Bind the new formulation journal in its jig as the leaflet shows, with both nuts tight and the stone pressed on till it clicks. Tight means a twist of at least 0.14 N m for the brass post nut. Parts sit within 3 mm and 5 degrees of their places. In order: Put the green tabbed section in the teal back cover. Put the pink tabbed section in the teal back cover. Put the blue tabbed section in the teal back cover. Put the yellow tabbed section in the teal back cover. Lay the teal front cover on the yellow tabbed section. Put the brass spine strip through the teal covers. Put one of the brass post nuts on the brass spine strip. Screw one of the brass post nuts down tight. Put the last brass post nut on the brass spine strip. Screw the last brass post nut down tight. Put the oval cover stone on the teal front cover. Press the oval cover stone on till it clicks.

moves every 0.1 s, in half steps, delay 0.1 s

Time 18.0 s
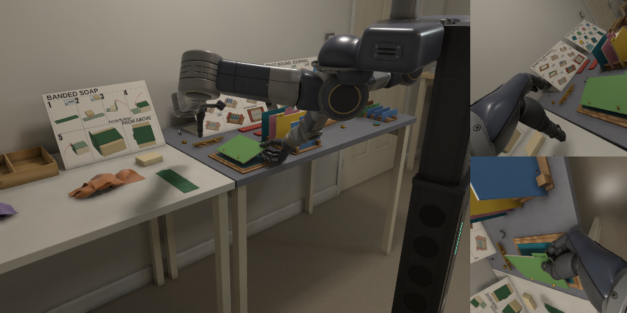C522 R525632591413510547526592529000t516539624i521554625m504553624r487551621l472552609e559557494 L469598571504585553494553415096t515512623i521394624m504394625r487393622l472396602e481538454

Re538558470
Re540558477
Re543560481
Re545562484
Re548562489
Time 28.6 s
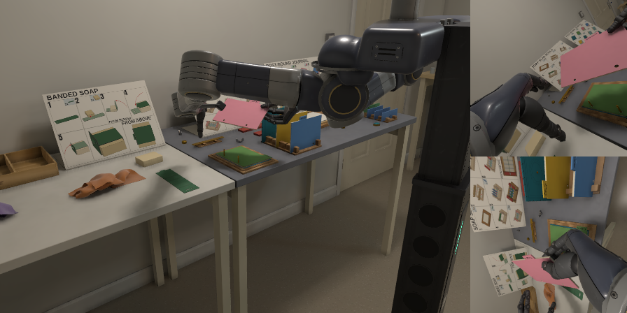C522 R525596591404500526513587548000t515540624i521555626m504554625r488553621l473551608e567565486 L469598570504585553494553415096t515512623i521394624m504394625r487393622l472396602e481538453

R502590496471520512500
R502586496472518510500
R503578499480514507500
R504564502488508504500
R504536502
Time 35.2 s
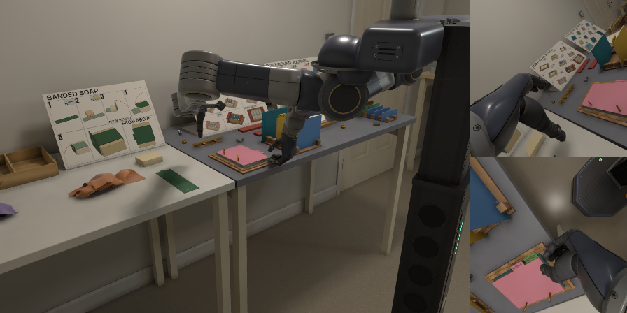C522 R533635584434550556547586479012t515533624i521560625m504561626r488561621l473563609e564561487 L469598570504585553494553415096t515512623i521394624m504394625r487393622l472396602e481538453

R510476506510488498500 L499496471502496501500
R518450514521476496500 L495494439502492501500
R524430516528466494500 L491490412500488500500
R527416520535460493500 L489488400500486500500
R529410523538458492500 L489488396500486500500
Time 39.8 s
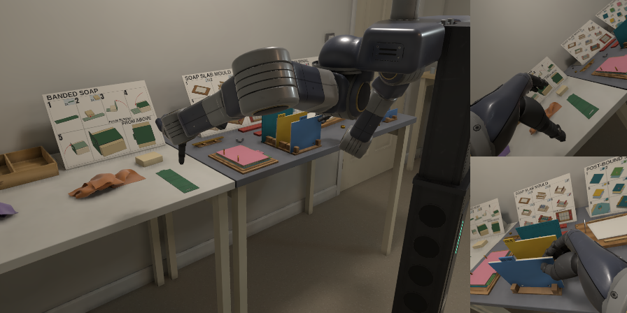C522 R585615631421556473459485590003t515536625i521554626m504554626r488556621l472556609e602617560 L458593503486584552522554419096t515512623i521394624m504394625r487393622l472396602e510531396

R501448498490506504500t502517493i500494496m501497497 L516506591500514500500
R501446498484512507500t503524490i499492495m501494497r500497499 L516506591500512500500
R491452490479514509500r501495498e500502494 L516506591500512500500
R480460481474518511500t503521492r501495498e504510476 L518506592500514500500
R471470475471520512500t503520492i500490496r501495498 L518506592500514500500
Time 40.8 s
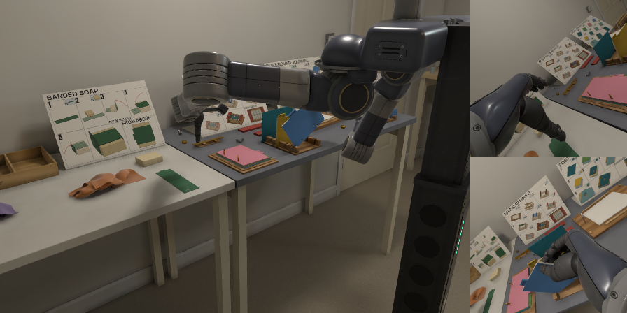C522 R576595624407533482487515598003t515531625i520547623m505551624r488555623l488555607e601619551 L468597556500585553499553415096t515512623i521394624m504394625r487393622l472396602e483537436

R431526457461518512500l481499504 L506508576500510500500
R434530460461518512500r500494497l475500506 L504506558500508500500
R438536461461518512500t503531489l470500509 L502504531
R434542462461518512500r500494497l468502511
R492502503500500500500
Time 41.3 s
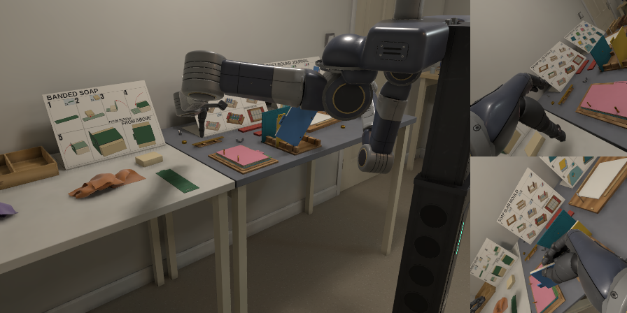C522 R565592615402520493502538593005t507527625i520544621m505549623r488558623l506547597e610623535 L471598570504585553493553415096t515512623i521394624m504394625r487393622l472396602e481539454

Rr499495498
Rt511528491m500496498r500491496l473502508
Rt508521493i500501501m500490495r501488495l489500501
Rt509524491m500494497r501492497
R506510496
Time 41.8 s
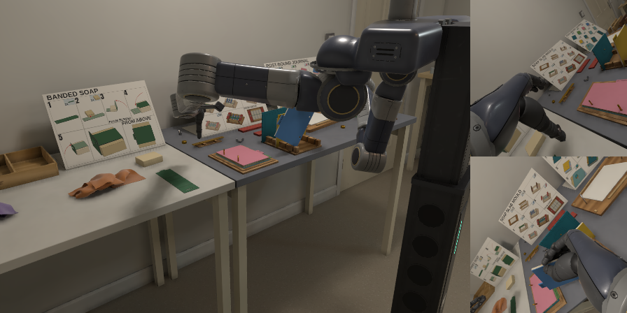C522 R564591616403522491499533594000t508535624i520542620m504553625r487561623l474551608e607623537 L469599570504585553494553415096t515512623i521394624m504394625r487393622l472396602e481539453

Rl499501500
R497506501
R499504502
R502502501 L503500499
R504504500496500498500
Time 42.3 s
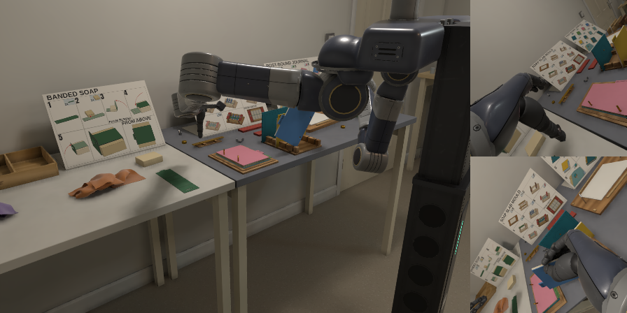C522 R564591617403521491499535594000t508536624i520543621m504554625r488562624l473552608e608623536 L469599570504585553494553415096t515512623i521394624m504394625r487393622l472396602e481539453

R504506502496496500500
R505510504494490504500
R504512506496488505500
R504514506496488505500
R504516506495486502500t509522492i500500499r500492497
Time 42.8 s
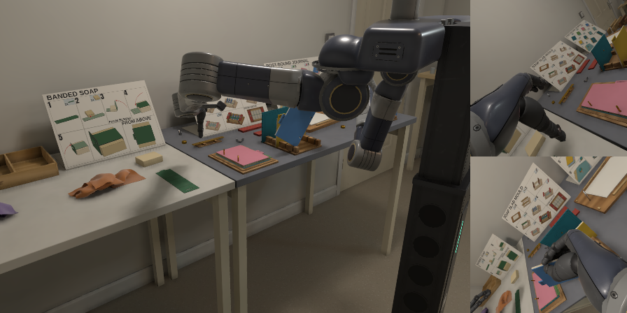C522 R565591618403517484491536593000t508536624i520543621m504554625r488562624l473552608e604622540 L470598570504585553493553416096t515512623i521394624m504394625r487393622l472396602e481539453

R506518507495486502500
R507524509493492506500
R513522510491498511500
R520524508488500513500
R523524512485500515500
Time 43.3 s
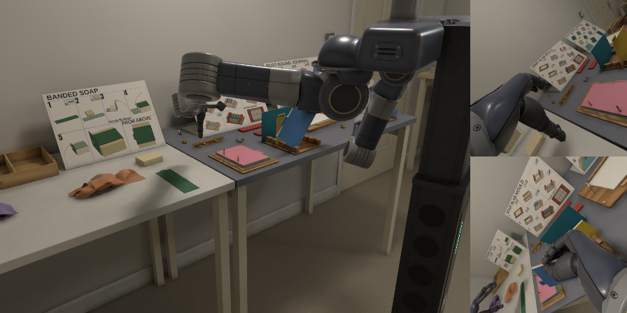C522 R567595620403509476481539590000t508536624i520544620m504555625r487562623l473552608e601620544 L470599571504585553493553415096t515512623i521394624m504394625r487393622l472396602e481539453

R524522514484500517500
R525522517483502519500
R524526516482502518500
R524530514481500520500
R521534513481500520500 L501500498
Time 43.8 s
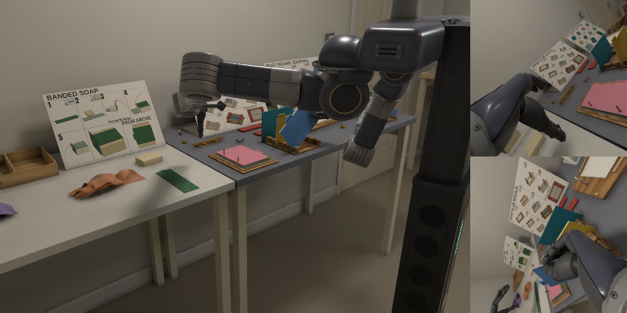C522 R574600625404488477473547584000t508536624i520544620m504554625r487562623l473552608e601620546 L470598571504585553493553415096t515512623i521394624m504394625r487393622l472396602e481539453

R517536511481500520500
R514540508479498519500
R511542505479498519500
R507544503480498518500t509523491i500501501r500493497
R500542500482498517500
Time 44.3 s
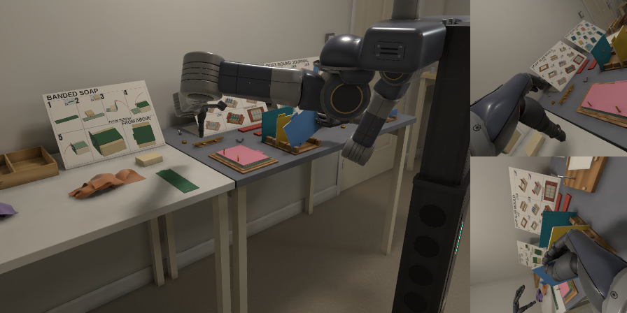C522 R581606629409464481464552577000t509536624i520543620m504554625r487562623l473552608e601619549 L470598571504585553493553415096t515512623i521394624m504394625r487393622l472396602e481539453

R497536497483498515500
R502526496487500512500
R505522498490500509500
R503518497491498507500
R502512496
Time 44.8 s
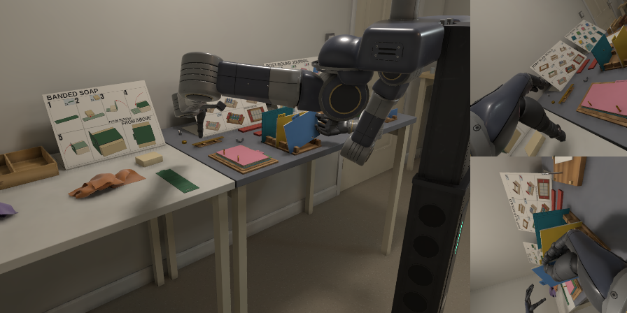C522 R583613631414451485456554572000t509537623i520544621m504555626r487563623l473552608e601619550 L470599570504585553493553415096t515512623i521394624m504394625r487393622l472396602e481539453

hold
hold
hold
R497504497499496502500
R496506498500494504500t508522492i500499500r501493497
R496504498500494504500
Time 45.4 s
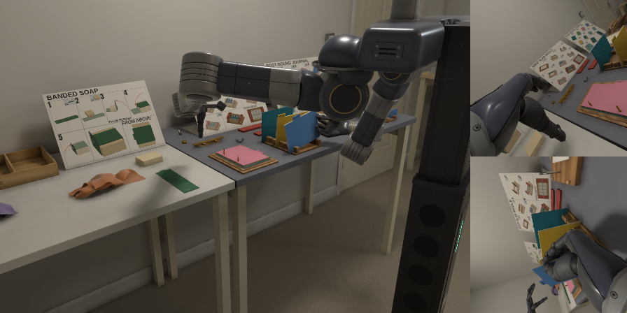C522 R583614631415449484454554571000t509537623i520544621m504555626r487563623l473552608e601619551 L470598570504585553493553415096t515512623i521394624m504394625r487393622l472396602e481539453

R499502497499494502500
R499502497500496500500
hold
R500500496
hold
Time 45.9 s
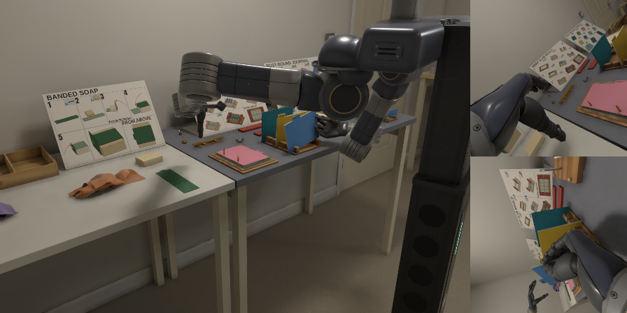C522 R583615631417447481451552570000t509537623i520544621m504555626r487563623l473552608e601618554 L470599570504585553493553415096t515512623i521394624m504394625r487393622l472396602e481539453

hold
R498500499
R497502501
R501504503502498496500
R507508503505498493500t508520493i500498499m500491496r500494498
R511510505508500486500
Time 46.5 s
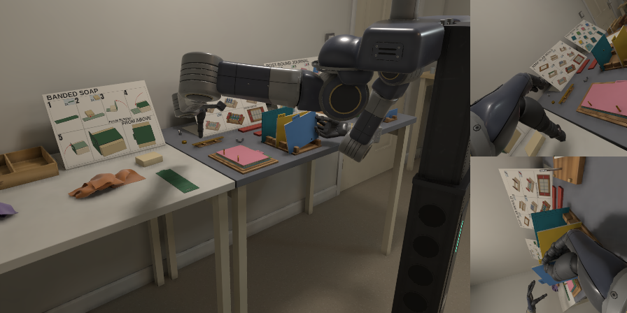C522 R583615632417448480451552570000t509537623i520544621m504555626r487563623l473552608e601618555 L470599570504585553493553415096t515512623i521394624m504394625r487393622l472396602e481539453

R512512507512500481500
R516518509513500479500
R518520509514500477500
R518518509514500476500t504521492m501491495r501494498
R515516511514500476500i499500500
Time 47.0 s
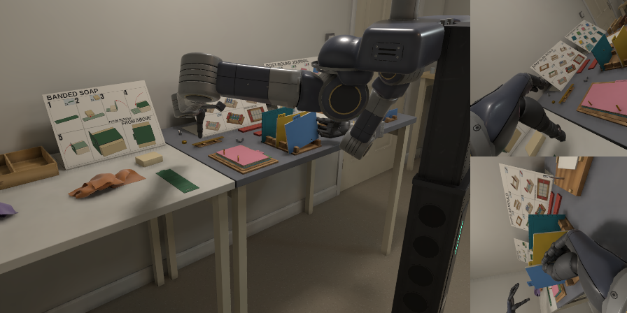C522 R585619633410466474459550576000t512537624i520544621m503555626r487563623l473552608e603617559 L469599570504585553494553416096t515512623i521394624m504394625r487393622l472396602e481539453

R510510506515500480500t506520492i500497499m501493497
R506504502512500486500
R503500499506500492500t506517493i500495498r500498499l500501500
Rt506517493
R503500499i499494498r500499500
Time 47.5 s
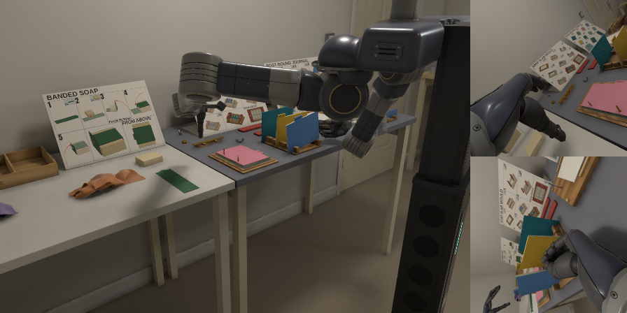C522 R587622635406481472466548581000t512543622i521547623m504551625r488556621l473552608e605617561 L470599570504585553493553415096t515512623i521394624m504394625r487393622l472396602e481539453

Rm500494498
Rl500501500
Rr500499500
Rt504509496i500498499m501496498r499500500
Rt503502499i500502501m500499499r500501501l499501501
R509494504509498495500t503500500i501504502m500501500r500502501l499502501
R518490514518494488500t503495500i501509502m500506500r500504501l499506501
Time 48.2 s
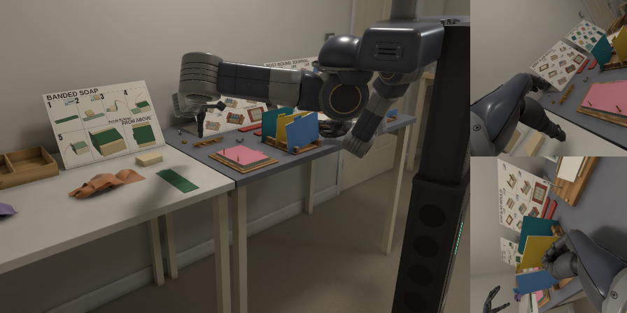C522 R587622635406481472466548581000t512542623i521548623m504551625r487556621l473554609e605617561 L470599570504585553493553415096t515512623i521394624m504394625r487393622l472396602e481539453

R522482515527490483500t502491501i501512501m500509500r500505500l500508500
R521476513533486477500t501490501i500512501m500509500
R509470504537484472500i500507500l500505500
R497466492539484473500i499503500
R489464485539486473500i499500500
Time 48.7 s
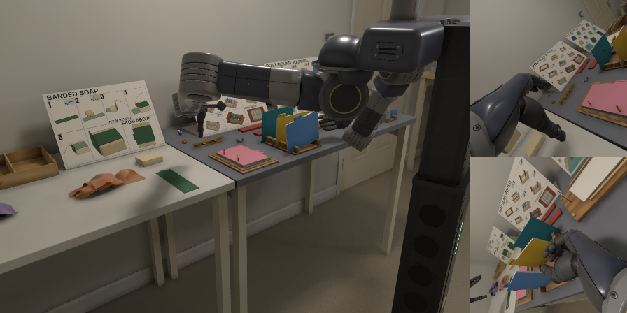C522 R591618638408508461465532588014t514532624i522562626m504561625r488561622l472562609e608614569 L470599571504585553493553415096t515512623i521394624m504394625r487393622l472396602e481539453

R485464483539486473500t501501501i499499500
R483466482539484475500
R483468482539484475500
R484468481539484475500
R484466481539484475500
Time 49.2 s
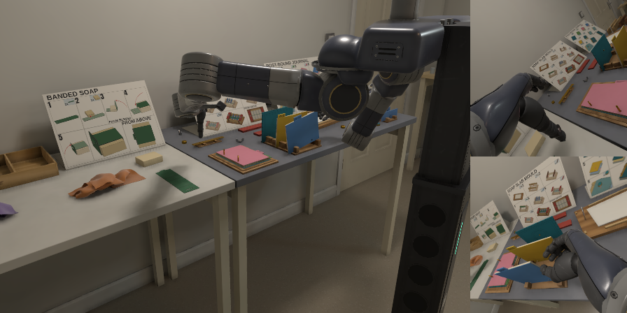C522 R588610634422546458457508590014t515532625i521561625m504561625r488562622l472564609e607614569 L470599571504585553493553415096t515512623i521394624m504394625r487393622l472396602e481539453

R484468481533486477500
R486472481525490482500e507502494
R491482485515494489500e511504494
R499492493
hold
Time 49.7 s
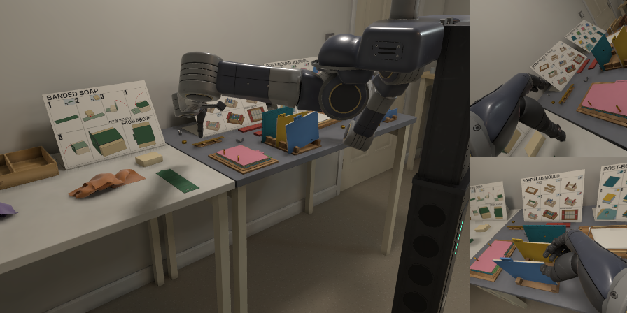C522 R584604630438571467447494585014t515533625i521561625m504561625r488562622l472564609e608614568 L469599570504585553493553415096t515512623i521394624m504394625r487393622l472396602e481539453

hold
R496506494
R489514489
R486516488
R487516488
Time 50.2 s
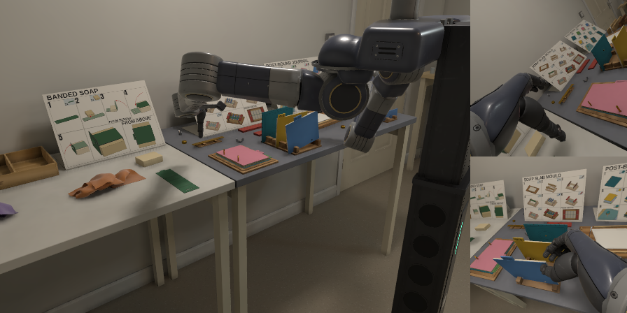C522 R583606629438571466447494585014t515533625i521561625m504561625r488562622l472564609e608615566 L470599571504585553493553415096t515512623i521394624m504394625r487393622l472396602e481539453

R487516488
R487516488
hold
R500502496
hold
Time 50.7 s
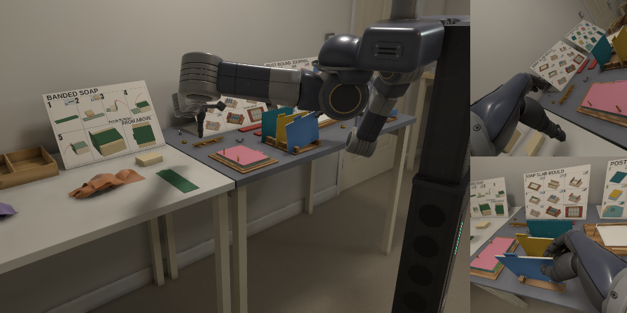C522 R579610626438571466447494585014t515533625i521561625m504561625r488562622l472564609e608618561 L470599570504585553493553415096t515512623i521394624m504394625r487393622l472396602e481539453

hold
Rt500505500i500495500m500496500r500496500l500495500
Rt500506500r500495500l500494500
Rt500506500i500494500m500495500r500495500l500494500
Rt500506500i500494500m500495500r500495500l500494500
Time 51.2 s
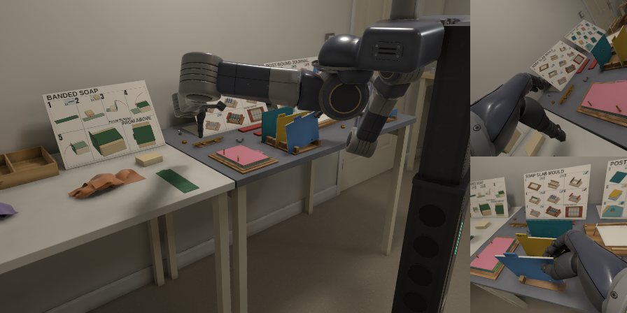C522 R579610626437571467447493585006t515537625i521557626m504558625r488558622l472559610e608618560 L470599570504585553493553415096t515512623i521394624m504394625r487393622l472396602e481539453

Rt500506500i500494500m500495500r500495500l500495500
Rt500501499i500499499m500495500r500495500
Rt501509497i500496498m501499499r500499499l500496500
Rt502518493i499492496m501498498r500497499
Rt502526489i499488495m501497497r500497499
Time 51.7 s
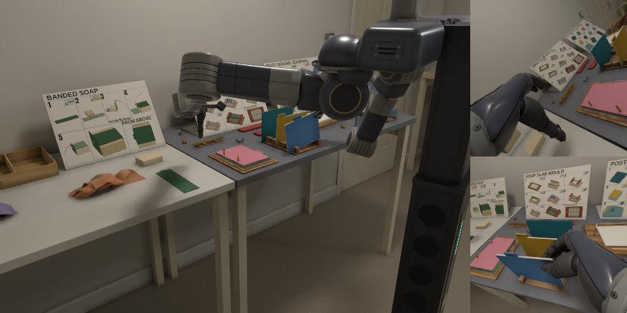C522 R579610626438571466447493585002t515538625i521554626m504554625r487554622l472552610e608618561 L470599570504585553493553415096t515512623i521394624m504394625r487393622l472396602e481539453

Rt502526489i499487495m500495497r500497499
Ri499486495r501496498
Rt502524490r501495498
R502496501r501496498
R507486503
R514474508
R517468511
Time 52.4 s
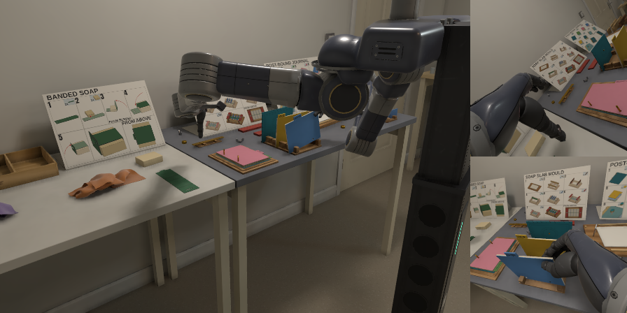C522 R580608627438571467447493585000t515540625i521554626m504555625r487554622l472551610e608617562 L469599570504585553494553415096t515512623i521394624m504394625r487393622l472396602e481539453

R518466509
R516466509e506488528
R514470508e514490523
R509482504e512494513
R504494500
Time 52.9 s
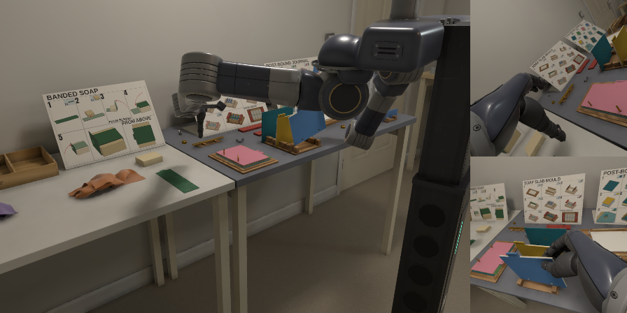C522 R584600630438571467447493585000t515540625i521555626m504554624r488553621l472551610e609614569 L470599571504585553493553415096t515512623i521394624m504394625r487393622l472396602e481539453

hold
hold
R496478494497502501500e504498506
R490462492494506504500e509498510
R481470483486512507500e514508493
R471488475478518511500i499485494r500498499e508516471
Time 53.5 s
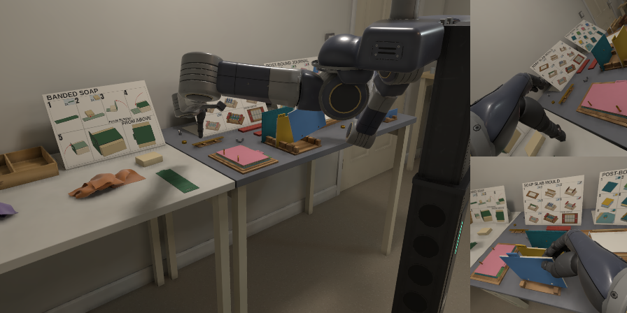C522 R583596629436569466449495586000t515540625i521555626m504554624r488553621l472551610e611613571 L470599571504585553493553415096t515512623i521394624m504394625r487393622l472396602e481539453

R466498473475522513500
R464502472473524513500
R466506473473524513500
R466506473473522513500
R466508473473522513500
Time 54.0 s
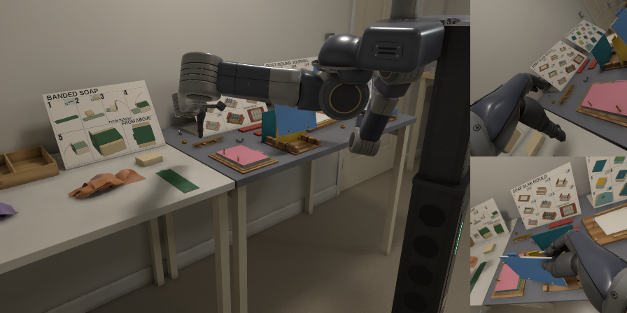C522 R573595623422553467468511594000t516540625i523555626m504554624r487553621l472551610e611618560 L469599570504585553493553415096t515512623i521394624m504394625r487393622l472396602e481539453

R467508471476522512500
R467508471476522512500
R467508471473524513500
R466508473473524513500
R466508473473522513500i497485493m501496499
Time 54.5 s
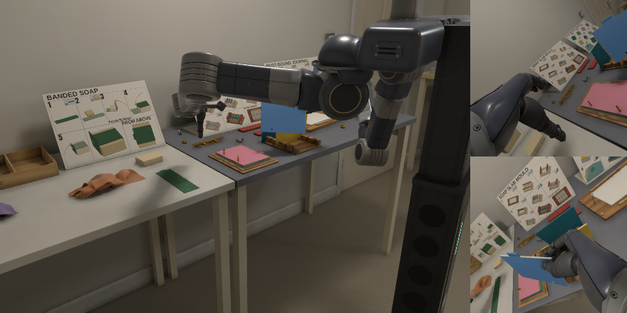C522 R563596616410536474486532594000t516540625i523555626m504554624r487553621l472551610e613622546 L470599570504585553493553415096t515512623i521394624m504394625r487393622l472396602e481539453

R467510471473522513500
R467512471474522511500
R467512471476522512500
R466514473475524513500
R466516473473524513500
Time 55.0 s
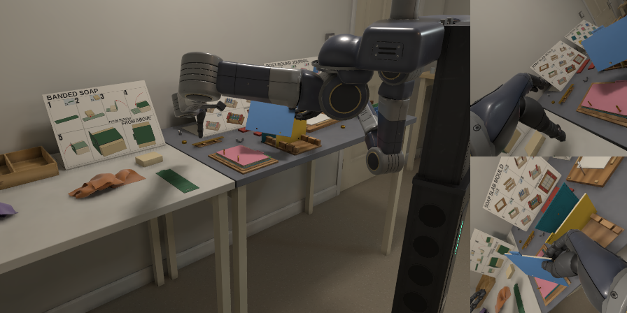C522 R552599609403521487500554584000t515540625i520555626m505554625r487553621l472551610e620624533 L469599570504585553493553415096t515512623i521394624m504394625r487393622l472396602e481539453

R467516471473522513500
R468520472473522513500
R469522474473524513500
R469522474473524513500
R469526474473522513500
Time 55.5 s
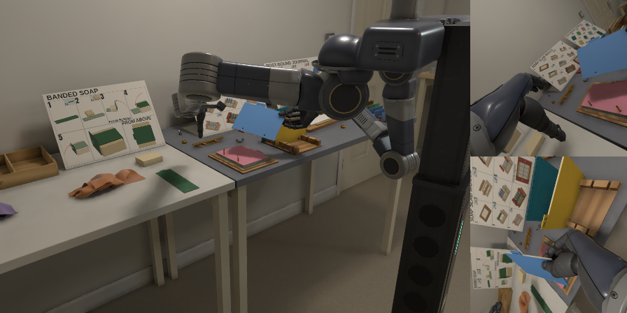C522 R542604602400508506510574567000t515540625i520555626m505554625r487553621l472551610e629623527 L469599570504585553493553415096t515512623i521394624m504394625r487393622l472396602e481539453

R471528475473522513500
R473530476474524511500
R474532479474524511500
R476532479473522513500
R476532479473522513500
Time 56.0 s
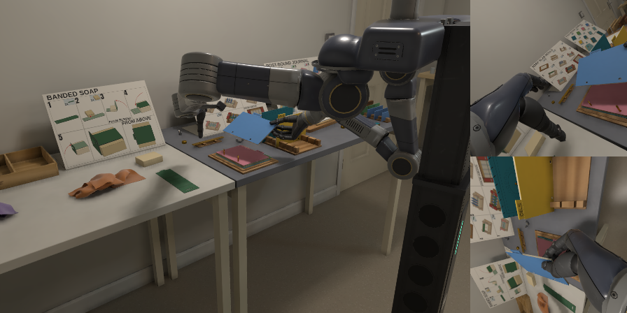C522 R534612596404501527513589544000t515540625i520555626m505554625r487553621l472551610e633622526 L469599570504585553494553415096t515512623i521394624m504394625r487393622l472396602e481539453

R476532479476522512500
R477528482484516508500
R479526483491508505500
R482524486e490502494
R490514492497500501500e490502492
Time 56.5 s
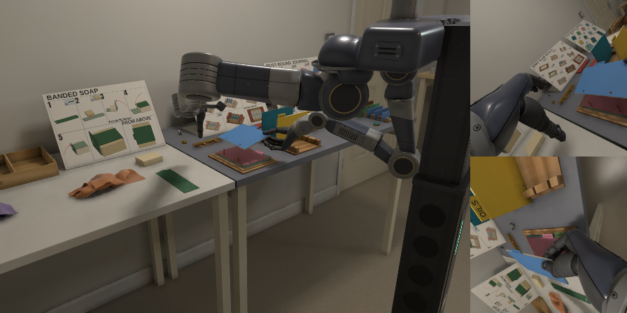C522 R527621592409499542510596525000t515540625i520555626m505554625r487553621l472551610e632623528 L469599570504585553494553415096t515512623i521394624m504394625r487393622l472396602e481539453

Re494500498
hold
hold
hold
hold
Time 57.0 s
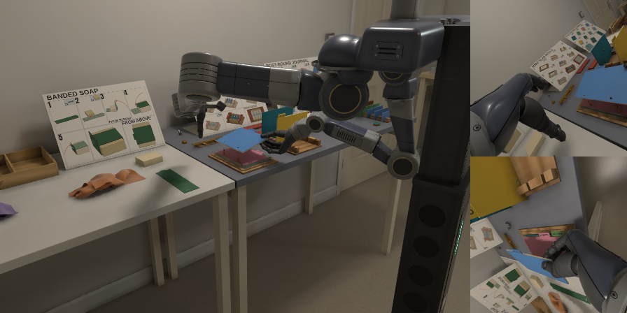C522 R526622591409499542510597524000t515540625i520554626m505554625r487553621l472551610e631623527 L469599570504585553493553415096t515512623i521394624m504394625r487393622l472396602e481539453

R504498500r501499500
hold
hold
hold
R502506501500498500500
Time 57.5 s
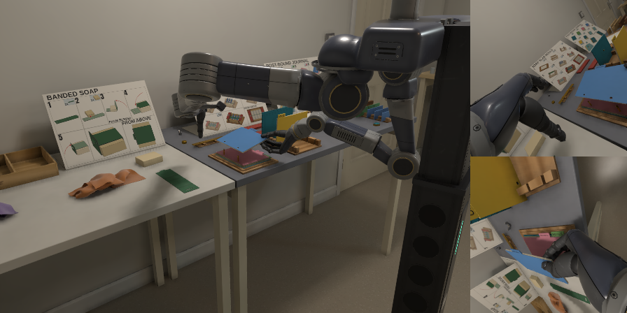C522 R526622591409499542510597524000t515540625i520554626m505554625r488553621l472551610e631623527 L469599570504585553494553415096t515512623i521394624m504394625r487393622l472396602e481539453

R500512500499496497500
R500514500499496497500
R502512501498496499500
R503508499498496499500
R503502499
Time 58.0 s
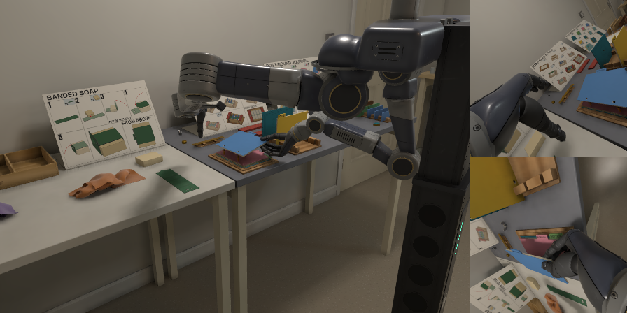C522 R526626591408501539511597523000t515540625i520554626m505554625r488553621l472551610e631623526 L469599570504585553494553415096t515512623i521394624m504394625r487393622l472396602e481539453

hold
hold
R500502500500500500500
R500508500
R503512499
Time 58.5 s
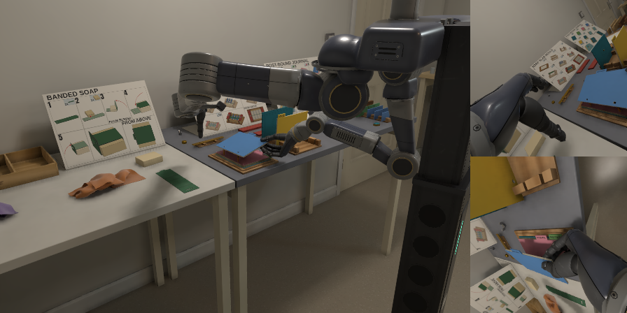C522 R525627591408502538511597523000t515540625i520554626m505554625r488553621l472551610e631623527 L469599570504585553494553415096t515512623i521394624m504394625r487393622l472396602e481539453

R503512499501500498500
R501510498505500489500
R499508497507502479500
R498508499508502475500
R498506499509502478500
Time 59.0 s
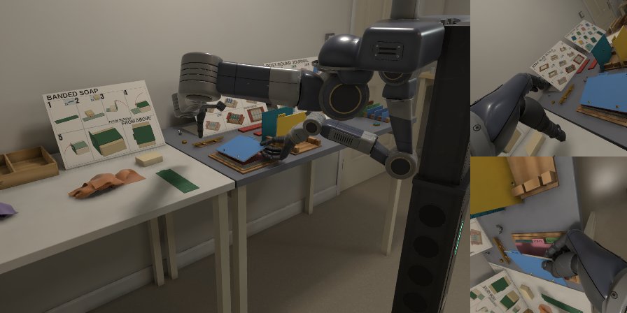C522 R525630591409511539522594526000t515540625i520555626m505554625r488553621l472551610e630623528 L469599570504585553494553416096t515512623i521394624m504394625r487393622l472396602e481539453

R498502499506502485500
hold
hold
R500502500494502498500t501517493i500487495m500497498r500499499
R500502500488504493500t500506498i500496498m500499499r500499500
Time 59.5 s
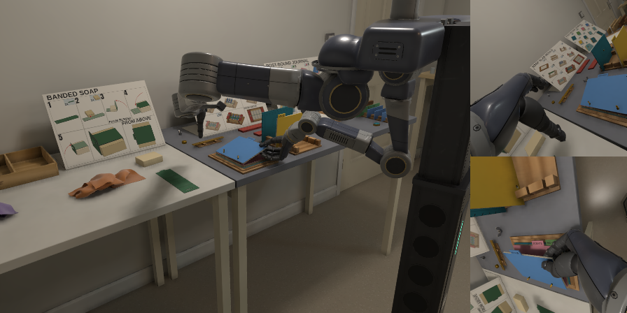C522 R525631591411518541531591528000t515540625i520555626m505554625r488553621l472551610e627623532 L470599570504585553493553416096t515512623i521394624m504394625r487393622l472396602e481539453

R500502500481504488500t500499500i500501500m500501500r500501500l500501500
R497502501476504486500t500498500i500502500m500502500r500502500l500503500
R497500501474506485500t500497500i500503500m500503500r500504500l500504500
R500498500472506484500t500496500i500504500m500504500r500504500l500505500e447496534
R500498500472506484500t500494500i500504500m500505500r500506500l500510500
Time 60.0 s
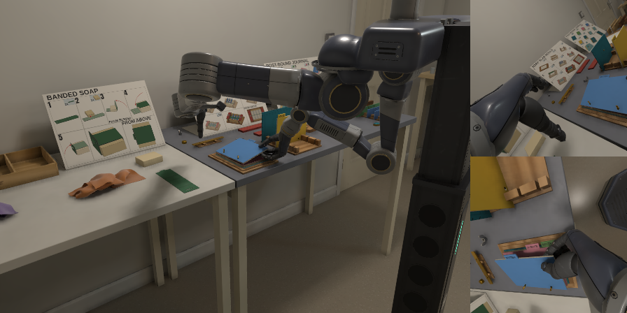C522 R525633591416537539543590507005t515538625i520558626m504557625r488556621l472554610e618623540 L469599570504585553494553415096t515512623i521394624m504394625r487393622l472396602e481539453

R501498498476506486500t500496500i501502500e449492518
R512502496484504491500
R524504490i501499499
R532508490m500499500
R533510488i500499499
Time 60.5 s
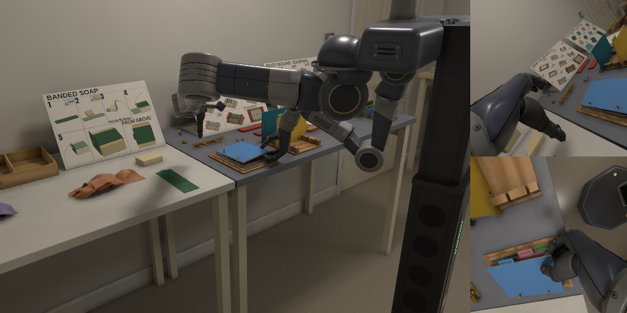C522 R528634590421550535551586492013t515533625i521561626m504562625r488561621l472563610e611623542 L469599570504585553494553415096t515512623i521394624m504394625r487393622l472396602e481539453

R537504485
R537494483
R526494489
hold
hold
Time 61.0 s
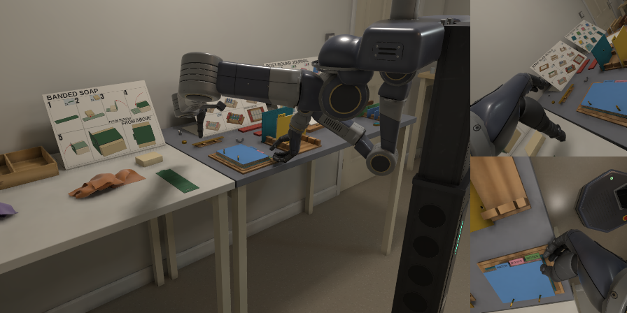C522 R535634587421550535551586492013t515533625i521561625m504560625r488561621l472563610e618624537 L469599570504585553493553416096t515512623i521394624m504394625r487393622l472396602e481539453

hold
hold
R508472508511488500500 L499496471500496500500
R514444519524476499500 L493492439500492500500
R520422525534466501500 L490488414500488500500
